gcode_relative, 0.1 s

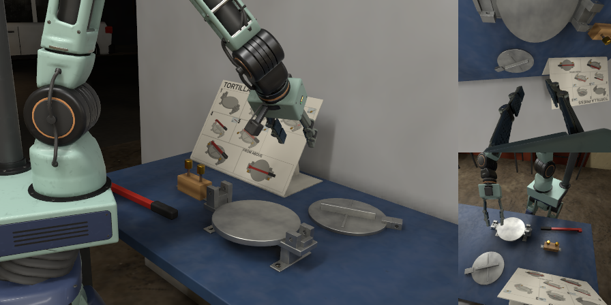R 502 -24 1094, 58 44 -68, -64 77 -4, 57. Base. Camera 5 -824 1363, 37 87 -32, 92 -38 3

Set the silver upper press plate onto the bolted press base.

G91 G1 X15.7 Y5.3 Z-12.6 A-5.8 B1.0 C6.1 S44.6
